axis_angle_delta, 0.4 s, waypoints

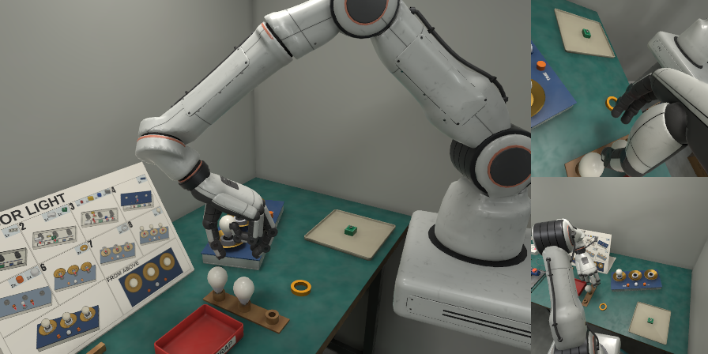R 518 125 127, 0 0 -100, -82 -58 0, 55, tips 21 28 177, 34 104 178, 9 104 178, -14 57 94, -30 55 85. Base. Camera 151 775 594, 39 -84 -37, -91 -41 -1

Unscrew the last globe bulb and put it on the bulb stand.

position: 4.3 -5.0 0.8; rotation: -0.01 0.00 -1.00 29.2; thumb: 0.0 -0.1 0.0; index: 0.0 0.0 0.0; middle: 0.0 0.1 0.0; ring: 0.0 0.0 0.0; little: 0.0 0.0 0.0
base: 0.0 0.0 0.0
